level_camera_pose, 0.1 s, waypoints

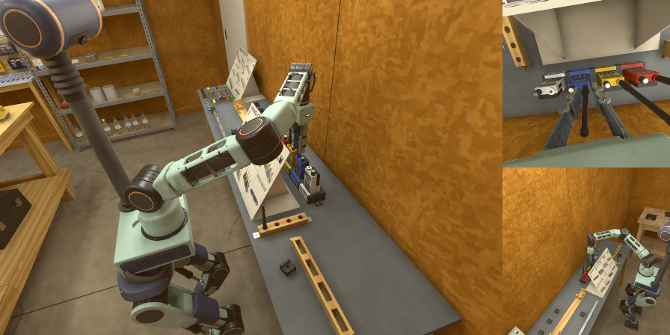R 135 571 855, 0 100 0, -41 0 91, 26. Base. Camera 1590, -5 61 79, 100 9 0
R534643464500600500459500591026 B500500500

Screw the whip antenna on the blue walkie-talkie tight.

R534643464500600500426500567001
